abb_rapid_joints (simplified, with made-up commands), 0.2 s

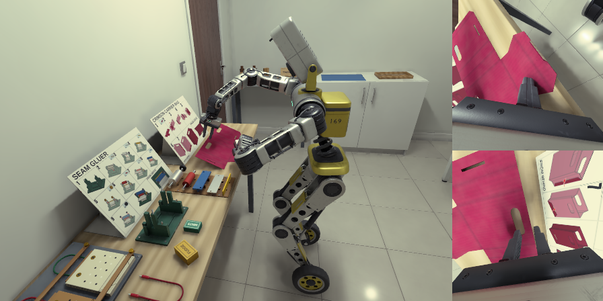R joints 104 17 -114 79 -89 66 -23, 563 -72 114, 30 -2 -95, 95 -7 30, 26. L joints 71 38 -100 119 -135 42 -58, 385 -11 16, 29 -58 -76, -33 68 -65, 0. Torso joints 367. Base. Camera 194 1159 707, 19 -86 -48, -98 -17 -7
T_ROB_R: MoveAbsJ [104.4,16.9,-113.7,79.3,-89.0,66.4,-22.9], v10, fine, tool0;
T_ROB_R: g_MoveTo 26.5;
T_ROB_L: MoveAbsJ [71.1,37.8,-100.3,119.1,-134.7,42.1,-58.2], v10, fine, tool0;
T_ROB_L: g_MoveTo 0.0;
Set_torso [367.3];
Set_base [0.0,0.0,0.0];

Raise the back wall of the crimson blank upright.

T_ROB_R: MoveAbsJ [102.0,16.0,-114.4,77.4,-90.2,64.7,-23.1], v150, fine, tool0;
T_ROB_L: MoveAbsJ [71.0,37.5,-100.5,118.6,-134.5,42.1,-58.4], v20, fine, tool0;
Set_base [-0.1,0.0,0.0];
